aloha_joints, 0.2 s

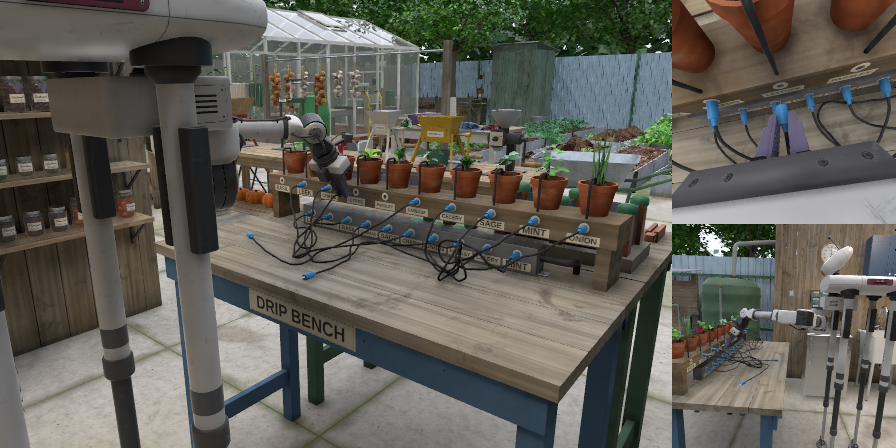R joints -75 99 89 106 -79 -61 -37, 815 180 141, 54 2 -84, 2 -100 -1, 13. Torso joints 617. Base. Camera -272 -782 438, 71 65 -26, 67 -74 -1
[-1.303, 1.725, 1.555, 1.847, -1.383, -1.072, -0.651, 0.12, 0.617, 0.000, 0.000, 0.000]

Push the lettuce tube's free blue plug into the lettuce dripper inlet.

[-1.316, 1.689, 1.568, 1.891, -1.237, -0.995, -0.739, 0.00, 0.617, 0.000, 0.000, 0.000]
